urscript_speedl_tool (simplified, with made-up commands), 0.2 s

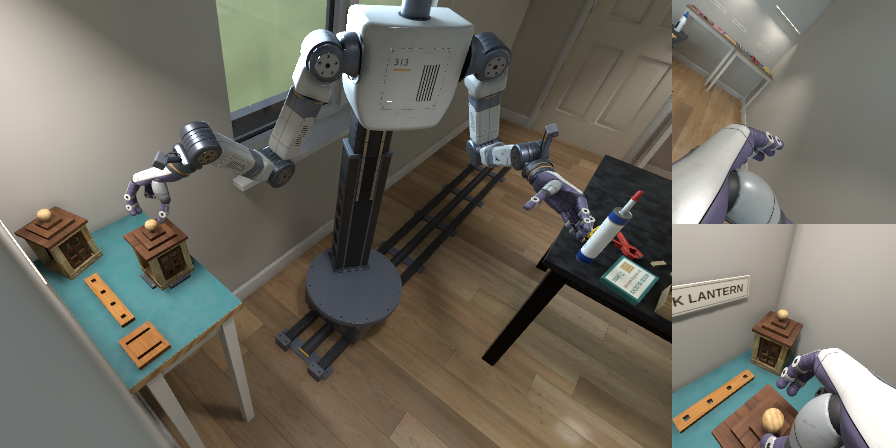R -387 610 621, -16 92 -36, -95 -5 30, 50, tips 15 14 124, 23 80 125, 6 79 125, -10 41 66, -21 39 59. L 517 496 569, -55 13 -83, -83 1 55, 96, tips 15 12 123, 21 -106 124, 4 -106 125, -13 -107 122, -28 -104 102. Base. Camera 815, 6 70 71, 100 -8 0

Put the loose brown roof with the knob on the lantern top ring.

right: speedl(in_tool([-0.050, -0.008, -0.108, 0.15, 0.02, -0.36]), a=5)
right: rq_move(122)
right: set_thumb([0.000, 0.000, 0.000])
right: set_index([0.000, 0.000, 0.000])
right: set_middle([0.000, 0.000, 0.000])
right: set_ring([0.000, 0.000, 0.000])
right: set_little([0.000, 0.000, 0.000])
left: speedl(in_tool([0.000, 0.000, 0.000, 0.00, 0.00, 0.00]), a=5)
left: rq_move(0)
left: set_thumb([0.000, 0.000, 0.000])
left: set_index([0.000, 0.000, 0.000])
left: set_middle([0.000, 0.000, 0.000])
left: set_ring([0.000, 0.000, 0.000])
left: set_little([0.000, 0.000, 0.000])
set_base([0.000, 0.000, 0.00])
